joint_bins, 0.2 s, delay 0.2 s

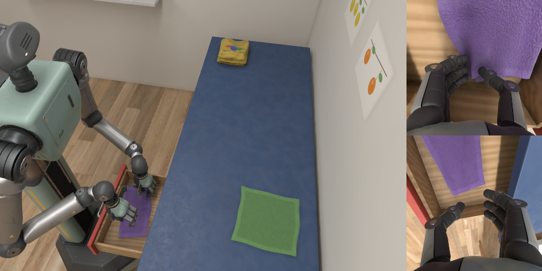R joints -16 28 -38 130 28 -94 19, 322 -161 809, 19 -2 -98, 98 -4 19, 36, tips 0 -27 145, 23 26 147, 0 26 147, -23 26 147. L joints -8 7 -28 96 -32 -85 59, 333 64 674, 0 0 -100, -100 5 0, 17, tips 0 17 143, 23 -19 146, 0 -18 146, -23 -19 146. Torso joints 797. Base. Camera 722 -693 2071, -8 64 -77, 99 13 0

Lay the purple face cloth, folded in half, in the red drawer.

128 128 128 128 128 128 128 72 128 128 128 128 128 128 128 128 128 128 128 128 127 129 127 129 128 128 128 25 128 127 128 128 128 128 128 129 128 128 129 128 128 128 128 128
